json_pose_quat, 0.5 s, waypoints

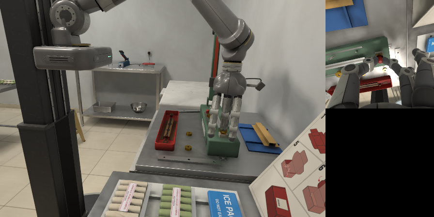R 645 -141 107, -1 -5 -100, -26 -96 5, 7, tips 0 -15 174, 30 96 176, 0 15 177, -30 96 176. Base. Camera 498 -794 366, -9 94 -32, 99 11 3
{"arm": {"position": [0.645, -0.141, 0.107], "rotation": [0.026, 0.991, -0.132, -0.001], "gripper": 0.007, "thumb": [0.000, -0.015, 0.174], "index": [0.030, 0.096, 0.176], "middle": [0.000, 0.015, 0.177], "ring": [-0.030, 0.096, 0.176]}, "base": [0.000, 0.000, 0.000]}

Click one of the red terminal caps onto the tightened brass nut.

{"arm": {"position": [0.644, -0.142, 0.098], "rotation": [0.026, 0.991, -0.132, -0.004], "gripper": 0.000, "thumb": [0.000, 0.018, 0.155], "index": [0.030, 0.095, 0.176], "middle": [0.000, -0.036, 0.142], "ring": [-0.030, 0.095, 0.176]}}
